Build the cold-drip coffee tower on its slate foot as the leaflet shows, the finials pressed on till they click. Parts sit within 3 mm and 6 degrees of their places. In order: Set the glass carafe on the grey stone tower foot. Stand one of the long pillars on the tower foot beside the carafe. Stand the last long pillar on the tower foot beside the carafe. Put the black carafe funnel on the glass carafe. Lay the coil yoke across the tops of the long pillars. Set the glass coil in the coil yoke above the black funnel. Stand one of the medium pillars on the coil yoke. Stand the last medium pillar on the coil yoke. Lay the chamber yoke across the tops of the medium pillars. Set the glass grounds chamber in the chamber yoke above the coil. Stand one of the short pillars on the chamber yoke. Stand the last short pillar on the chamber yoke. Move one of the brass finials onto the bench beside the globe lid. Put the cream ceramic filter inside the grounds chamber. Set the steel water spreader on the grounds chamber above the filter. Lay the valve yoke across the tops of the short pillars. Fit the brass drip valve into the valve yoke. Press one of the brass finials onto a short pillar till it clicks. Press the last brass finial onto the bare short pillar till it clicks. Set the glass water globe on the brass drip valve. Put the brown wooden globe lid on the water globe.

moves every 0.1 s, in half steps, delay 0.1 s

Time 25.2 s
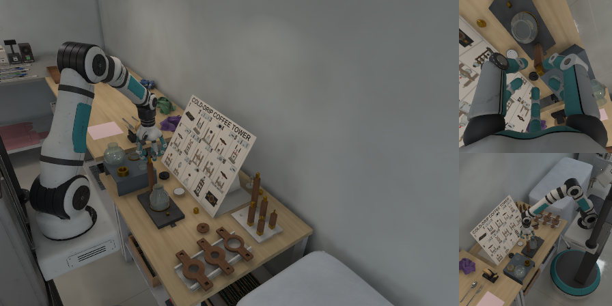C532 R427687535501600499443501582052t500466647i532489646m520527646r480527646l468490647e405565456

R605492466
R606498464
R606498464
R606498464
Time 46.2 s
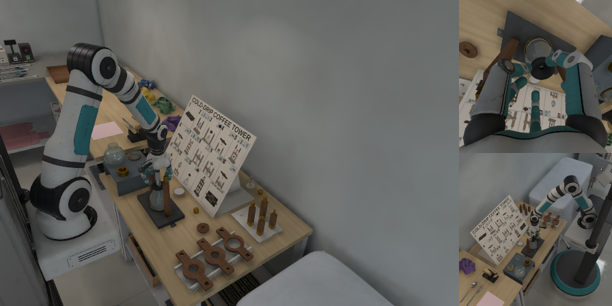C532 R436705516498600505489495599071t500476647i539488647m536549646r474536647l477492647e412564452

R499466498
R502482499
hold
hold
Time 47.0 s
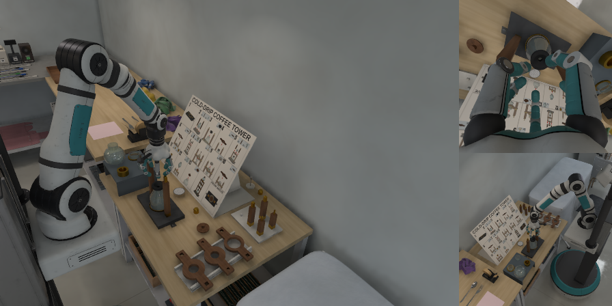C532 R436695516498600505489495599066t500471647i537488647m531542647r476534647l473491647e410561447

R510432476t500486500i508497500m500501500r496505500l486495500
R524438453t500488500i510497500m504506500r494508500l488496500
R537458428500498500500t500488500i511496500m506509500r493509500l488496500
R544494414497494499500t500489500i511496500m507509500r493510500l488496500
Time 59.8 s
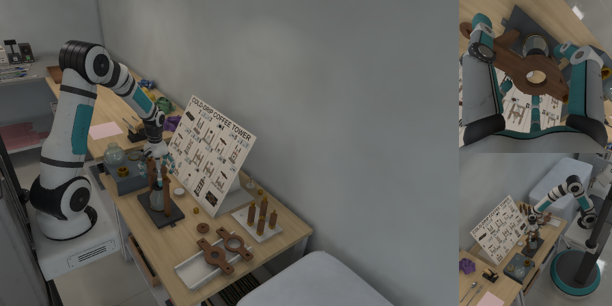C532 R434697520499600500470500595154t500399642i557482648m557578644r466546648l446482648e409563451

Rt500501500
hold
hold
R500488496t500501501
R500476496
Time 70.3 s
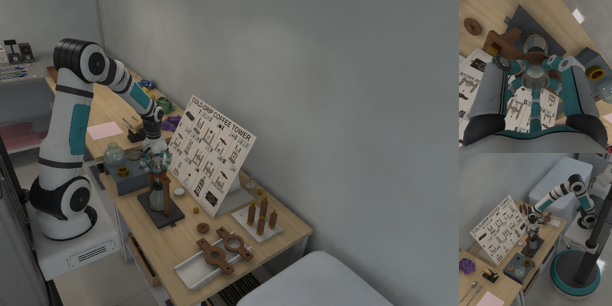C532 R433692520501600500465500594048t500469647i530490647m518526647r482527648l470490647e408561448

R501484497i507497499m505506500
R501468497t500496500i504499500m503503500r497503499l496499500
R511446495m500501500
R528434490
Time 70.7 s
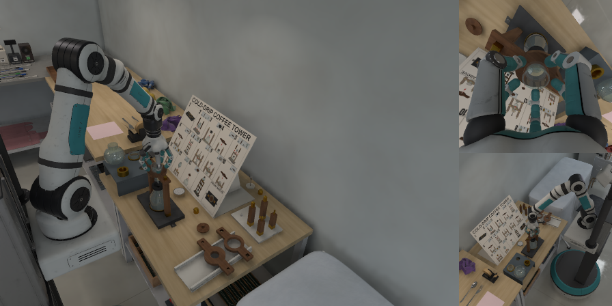C532 R433689520501600500465500594063t500461647i537488646m523532647r476532647l463488646e407560446

R562458482500498500500r501500500
R590496477500494500500
R605520475500492500500
R606526474500492500500
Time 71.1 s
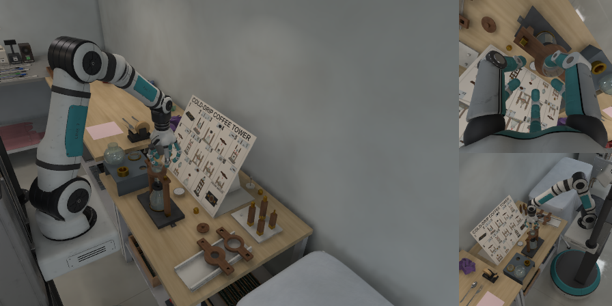C532 R446681517501600500463500593063t500461647i537488647m523532647r477532647l463488647e410559442

R606528473499492498500
R604528473499492498500
R604526473499492498500
R604526473502492499500
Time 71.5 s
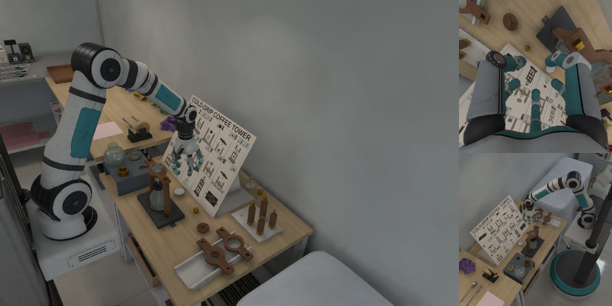C532 R468688512500600500457500590062t500461647i537488647m523532647r477532647l463488647e421563446

R604528473502492499500
R604528473499492498500
R604526473499492498500
R604526473499490498500
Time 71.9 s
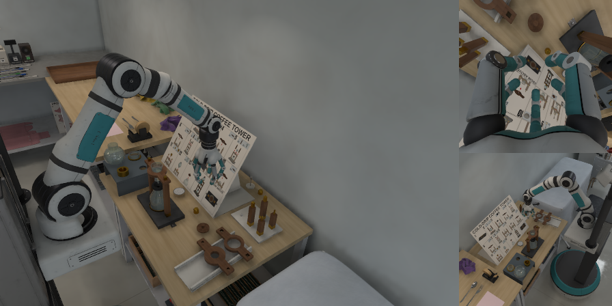C532 R491694507500600500452500588062t500461647i537488647m523532647r477532647l463488647e433570449

R603526471500490500500
R604526473502492499500
R604526473501492497500
R604528473499492498500
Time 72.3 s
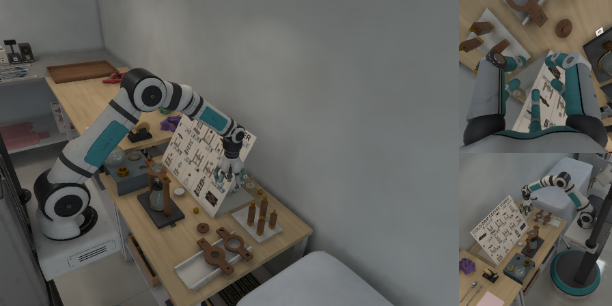C532 R514700502499600500446500584062t500461647i537488647m523532647r477532647l463488647e447581451

R596526475500494500500
R582526478
R553524486
R525524492
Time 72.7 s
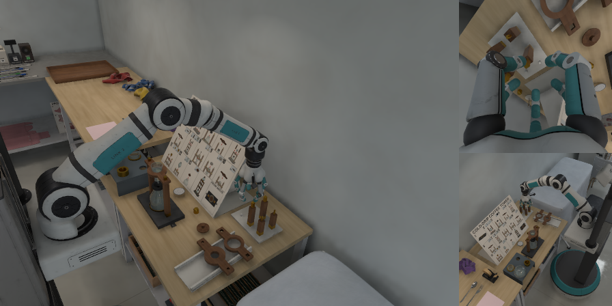C532 R535706498499600500442500582062t500461647i537488647m523532647r477532647l463488647e459594451

hold
R499502498
hold
hold
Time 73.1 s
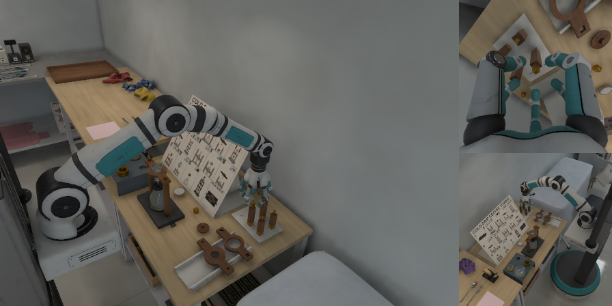C532 R538709497500600500442500582062t500461647i537488647m523532647r477532647l463488647e461598451

R500512500t500502500i497501500m499498500r501498500l503501500
R498528501500498500500t500506500i494502500m497495500r503495500l506502500
R497552499t500509500i491503500m495493500r505493500l509503500
R499564498t500511500i490503500m494491500r506491500l510503500
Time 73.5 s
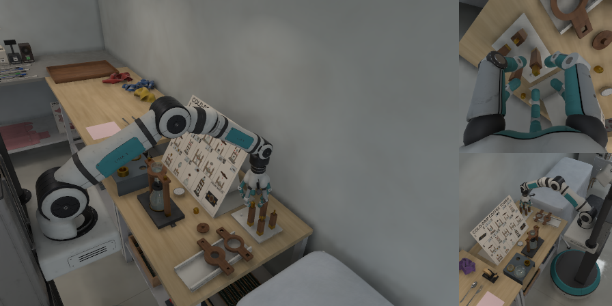C532 R538713497500600500442500581059t500463647i535489647m522531647r478531647l465489647e462599451

R498558496t500511500i489503500m493491500r507490500l511503500
R499538498501500497500t500511500i488504500m493490500r507490500l512504500
R499516498t500511500i488504500m493490500r507490500l512504500
Rt500506499i494502499m497495499r503495499l506502499
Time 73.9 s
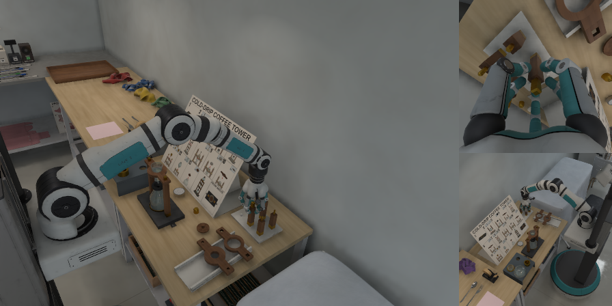C532 R538724497500600500441500581034t500476647i524492647m515521647r485520647l476492647e465606453

Rt500504499i495502499m496495499r503495499l505502499
Rt500510494i486505491m492488492r509488492l514504492
Rt500519489i474508482m484478483r516478483l525508483
Rt500524484i468510475m482474477r519473476l531510476
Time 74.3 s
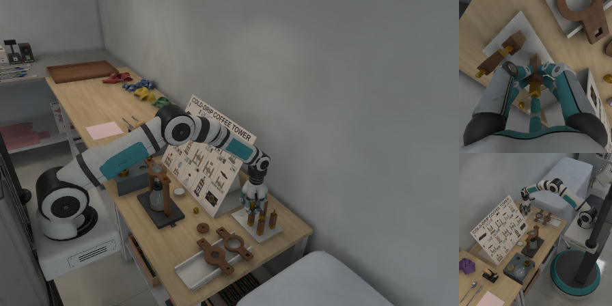C532 R538725497500600500441500581022t500482647i518494647m511516647r489516647l483495647e465606453

Rm484474478r516474478l531510476
Rt500525483i467510474m486473478r515473477l532510474
Rt500526482i466510473m486472477r515472476l534510473
Ri466510472m486471476r515471475l534509472
Rr514471475
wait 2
Rm487471476r513470476
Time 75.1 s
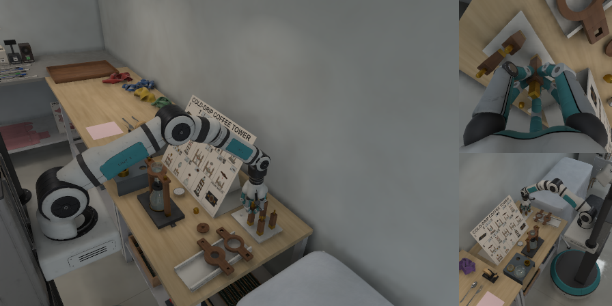C532 R538725497500600500441500581016t500483646i516495646m507514645r493514645l485495646e465606453

hold
R499496498
R499486498i465510472m488470477r512470476l534510472
R497470499
R490452502
R475442506t500527481m489470477r511470476
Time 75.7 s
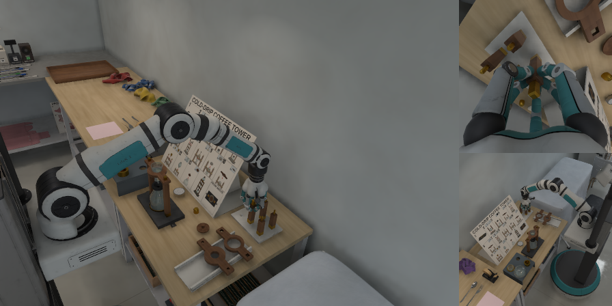C532 R537721497501600500441500581016t500483646i516495646m507514645r493514645l485495646e464604453

R446440516
R418446526
R405450532i465510471m490470477r510470477l534510471
R403450533
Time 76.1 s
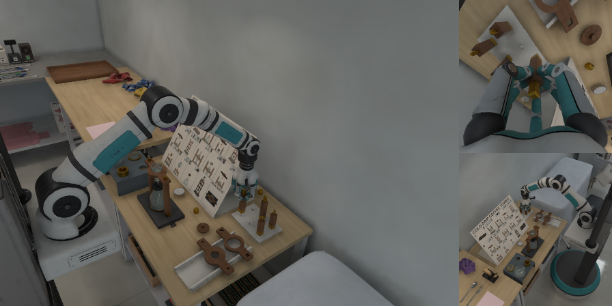C532 R524709502501600500441500581016t500483646i516495646m507514645r493514645l485495646e456592453

R402450531m491470478
R402450531
R403450533m492470478r509469477
R403448533
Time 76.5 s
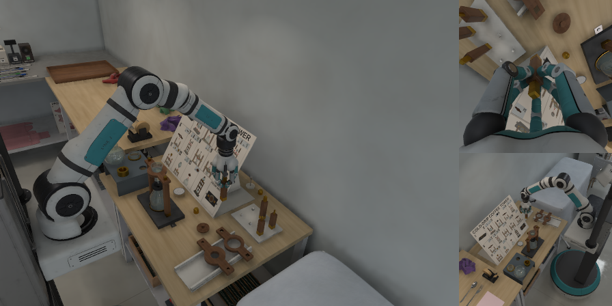C532 R503699509501600500442501581016t500483646i516495646m507514645r493514645l485495646e443579453

R403448533
R402450531m493469479r508469478
R402450531
R405450532
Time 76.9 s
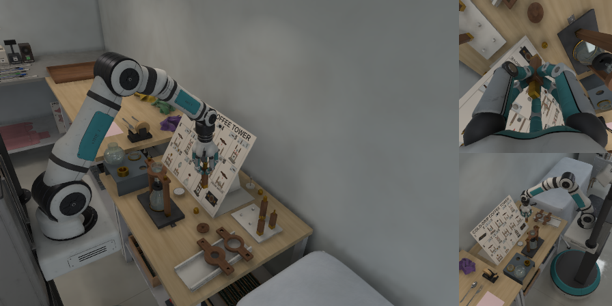C532 R482689516501600500442501581017t500483646i516495646m507514645r493514645l485495646e429569451

R405450532t500527480m494469479r507469478l535510471
R402450531
R402450531
R405448532t500528480r506469478
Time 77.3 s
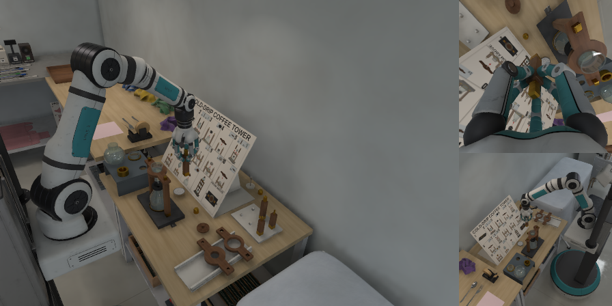C532 R461678523501600500442501581017t500483646i516495646m508514645r493514645l485495646e418563448

R405450532
R402450531
R402450531i464511470m495469479r505469479l535511470
R404452530
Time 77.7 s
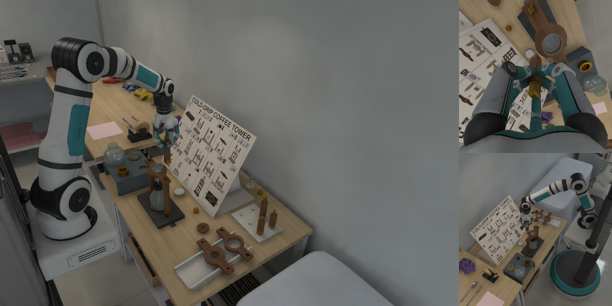C532 R440668530501600500441501581017t500483646i516495646m508514645r493514645l485495646e408560445

R412468529
R423488524m496469480r504468479
R452508516
R480520504
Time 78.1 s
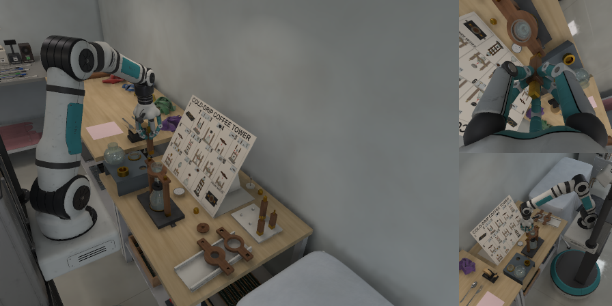C532 R423663536501600500441501581017t500483646i516495646m508514645r492514645l485495646e402559445

R497516499
R500506496m497469480r503468480
hold
hold
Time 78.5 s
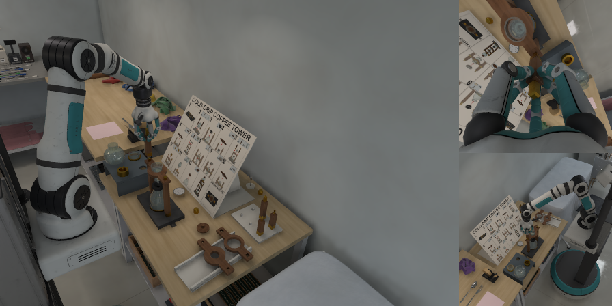C532 R422666536501600500441501581017t500483646i516495646m508514645r492514645l485495646e402559446

Rm498469481r502468480
hold
R499500498
R500506500499502498500m499468481
R498510501
R497514499499502498500
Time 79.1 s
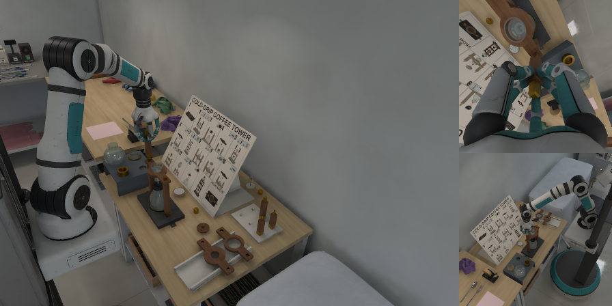C532 R422667537501600499442501582017t500482646i516495646m508514645r492514645l485495646e402560447

R498516496
R501516497
R501514497
R499514498
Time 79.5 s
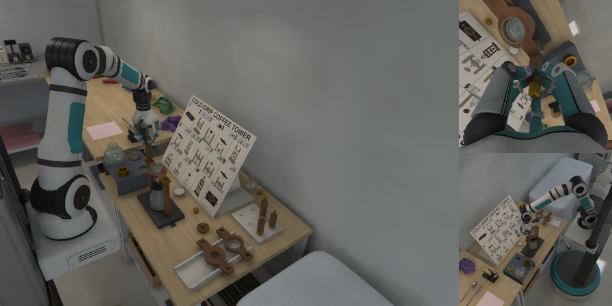C532 R422671537502600499443502582017t500482646i516495646m508514645r492514645l485495646e402560449

R498510496500500500500
hold
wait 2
Rt500529479i464510469m499469481r501468480l536510469
Rt500523486i471508479m497476486r503475486l529508479
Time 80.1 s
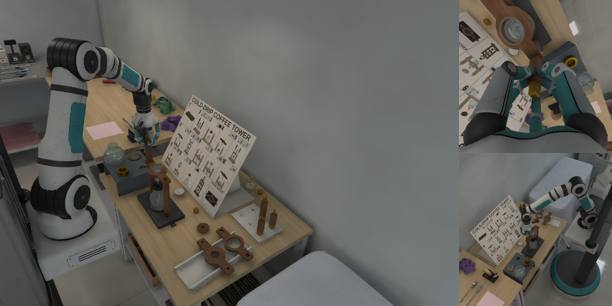C532 R421673537502600499443502582017t500482646i516495646m508514645r492514645l485495646e403561450

R499500498t500508495i489503494m498492496r502492496l511503494
Rt500499500i500500501m501500500r500501500l500501500
Ri501500500m501500500l499500500
R501498497m501500500r499500500
Rt500500499i500500499m501500500r498500500
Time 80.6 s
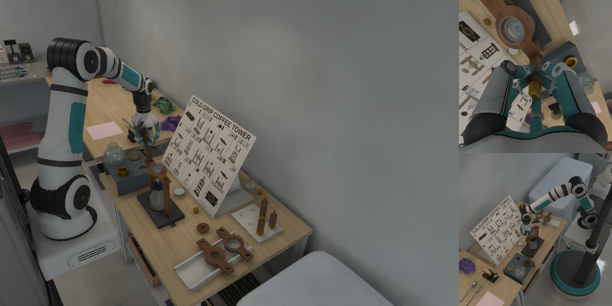C532 R421673537502600499443502582020t500480646i518495647m508515645r492516645l483495646e403561450

Rt500498499i502499499m502502499r497502499l498499499
R498498496t500493499i507497499m506506500r493506500l492497499
R498496496t500488500i512496499m510510500r490510500l487495499
R498484496t500487501i513496501m510511502r491510502l486495501
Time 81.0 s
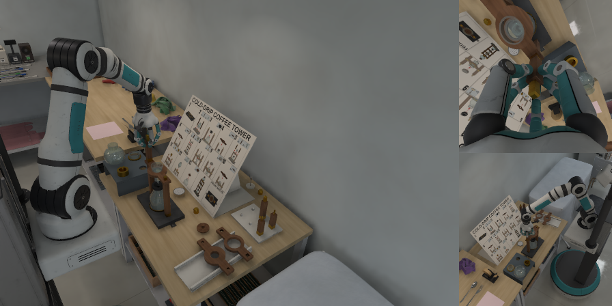C532 R422673537502600499443502582026t500478645i520494646m510517645r489517645l481494646e403561450

R499468498t500492501i509497501l491497501
R499442498m503504501
R504420494
R524422479r499501500
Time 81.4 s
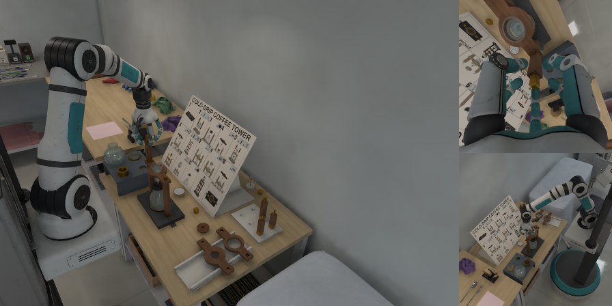C532 R421667537502600499443502582051t500466646i532490646m519527647r481527647l468490646e402560447

R548442464
R568482451
R581520444
R585538440
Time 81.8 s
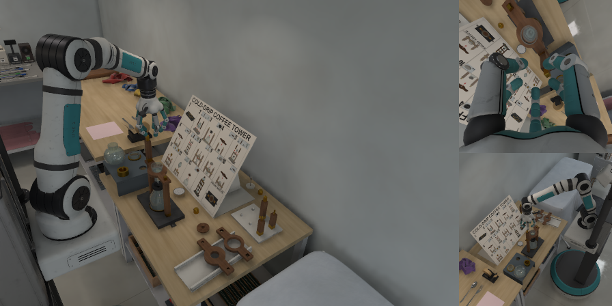C532 R431655531502600499443502582052t500466646i532490646m520527647r480528647l468490646e403557439

R587540439
R587538439
R585538440
R587538444500500500500
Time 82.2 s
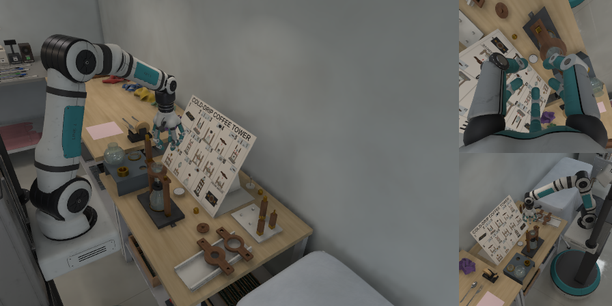C532 R449664519501600499443501582052t500466646i532490646m520528647r480528647l468490646e408557437

R588540447
R593540452
R594540456
R595540464
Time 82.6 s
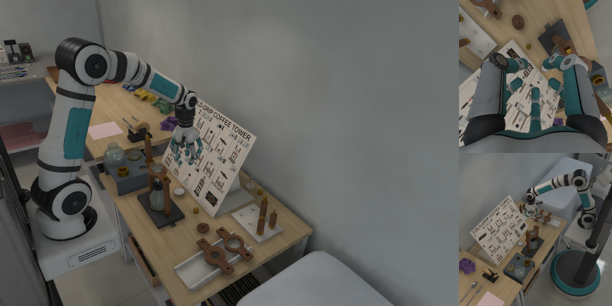C532 R469673508500600499443501582052t500466646i532490646m520527647r480528647l468490646e415559438

R596540470
R600540479
R602540485502500499500
R603540491
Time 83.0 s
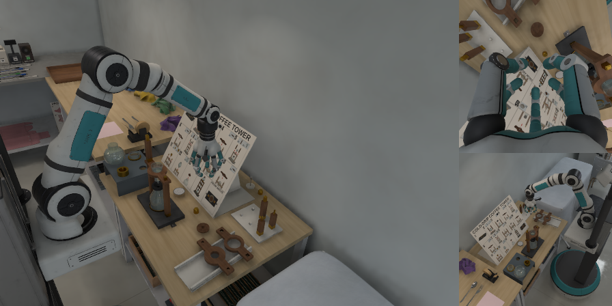C532 R490682502500600499443501582052t500466646i532490646m520527647r480528647l468490646e428565443

R602538496
R601538503
R601538507
R602538509500498500500
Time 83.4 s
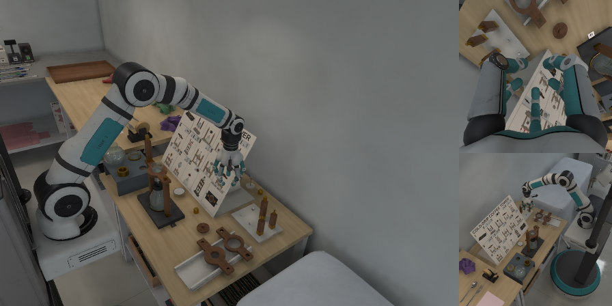C532 R512691502500600500442500582052t500466646i532490646m520527647r480528647l468490646e443576448

R602538511
R602538511
R599538512
R586534509
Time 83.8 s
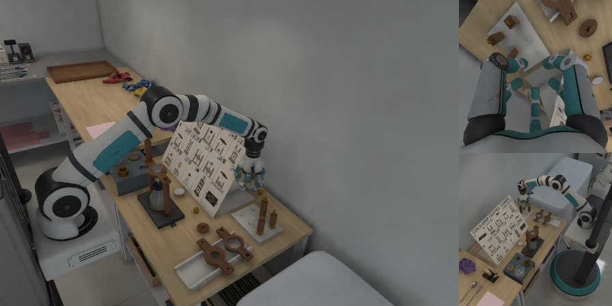C532 R535700505499600499442500581052t500466646i532490646m520527647r480528647l468490646e458595453

R575530507
R553526506
R529526501
R509518501
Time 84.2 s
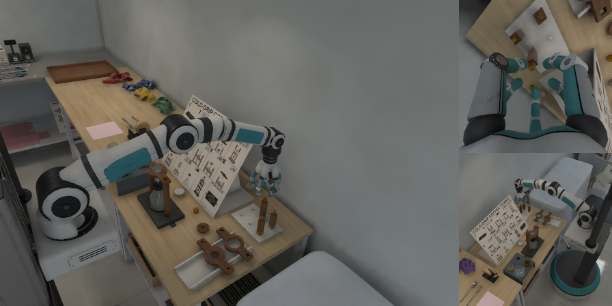C532 R551707507499600499442500581052t500466646i532490646m520527647r480528647l468490646e467617456

hold
R499498498502500499500
hold
R499498498
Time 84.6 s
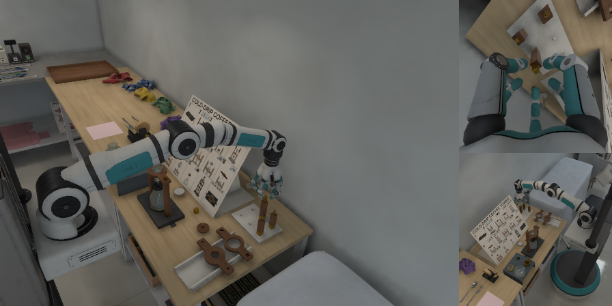C532 R552710507500600500442500581052t500466646i532490646m520527647r480528647l468490646e468620456

R498506501t500504500i497501500m498497500r502497500l503501500
R496520500t500507500i493502500m496494500r504494500l506502500
R497540499t500510500i490503500m494491500r506491500l509503500
R497562499t500511500i489503500m493490500r507490500l511503500
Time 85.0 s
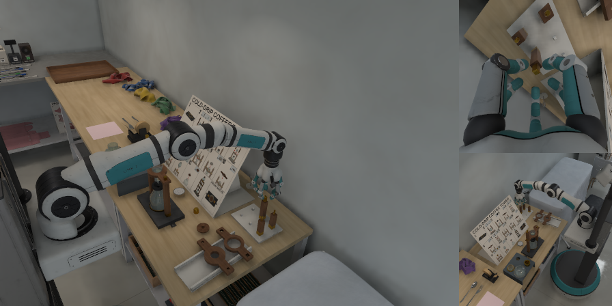C532 R552712508500600500442500581047t500469646i530490646m518525647r482526647l470490646e468621456

R497564497t500511500i489504500m493490500r507490500l511504500
R498546496t500503499i495502498m497496498r503496498l504501498
R499524498t500512494i483506491m489485490r511485490l517506491
Rt500499500i499500500m500499500r500499500l501501501
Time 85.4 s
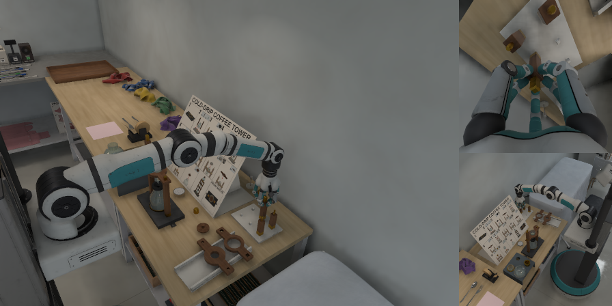C532 R552724508500600500442500581023t500480647i519494647m511516647r488516647l481494646e470628457

Rt500501500i499500500m500499500r501498500l500500501
R498500496t500512494i485504491m492487491r508487491l514504492
Rt500523486i471509479m484475479r516475479l528508479
Rt500526482i467510473m481472474r519472473l532509473
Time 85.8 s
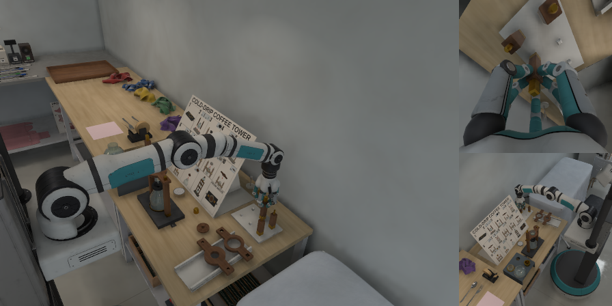C532 R552725508500600500442500581020t500480646i517495645m509514645r491514645l483495645e470629457

Ri469509475m484474477r516474477l531509475
Rr515474478
Rm486474478r514474478l530508476
Ri469508476
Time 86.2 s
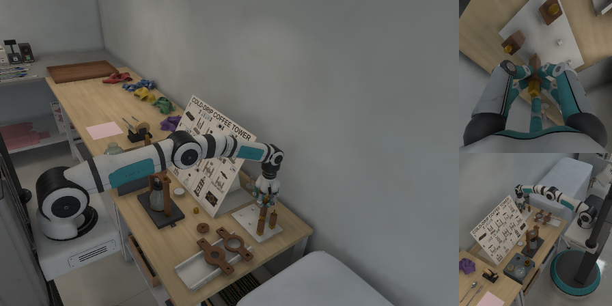C532 R552725508500600500442500581016t500481645i516496644m506513644r493513644l484496644e470629457

hold
Rm487473478r513473478l531507476
R499490498
R499478498
R493460499
R486446497
R466442497m488473478r512473479l531508475
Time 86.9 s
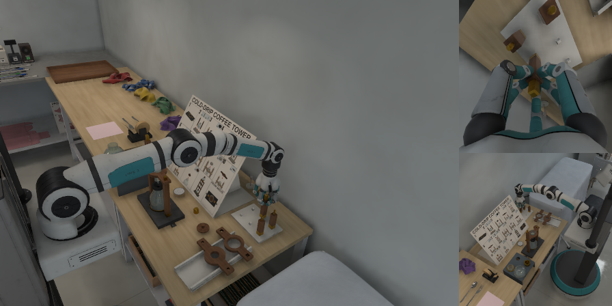C532 R552721508500600500442500581016t500481645i516496644m506513644r493513644l484495644e469626457

R440448497
R420452497
R409452495i469508475m489473478r511473479
R404450495500500500500
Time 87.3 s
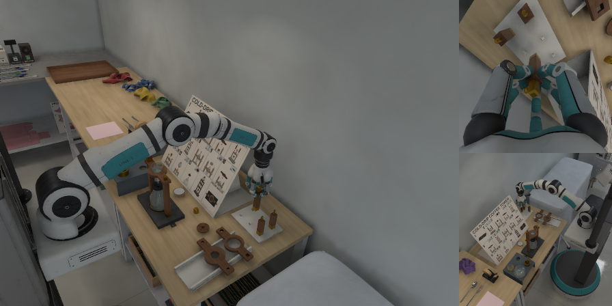C532 R541710507500600500442500581016t500481645i516496644m506513644r493513644l484495644e463605456

R402450494m490472479r510473479l532508474
R400450495
R401450497
R401448497
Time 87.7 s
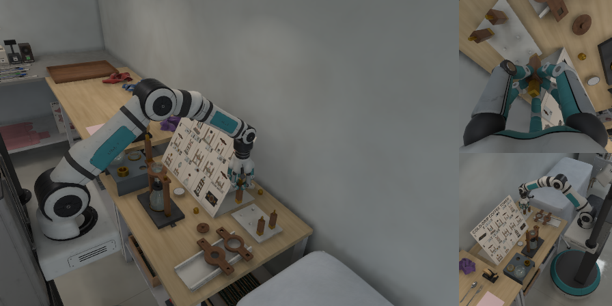C532 R520700506501600500442500581016t500481645i516496644m506513644r493512644l484495644e450585453

R403448496m491472480r509473480
R403448496
R403450496
R403450496
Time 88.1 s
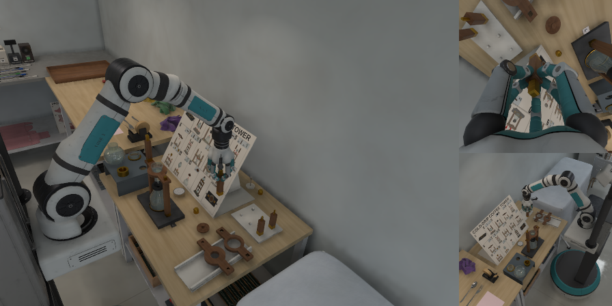C532 R499689506501600500442500581016t500481645i516496644m507512644r493512644l484495644e435571448

R403450496
R402448494t500526482i468508475m492472480r508473481l532508473
R402448494
R403450496
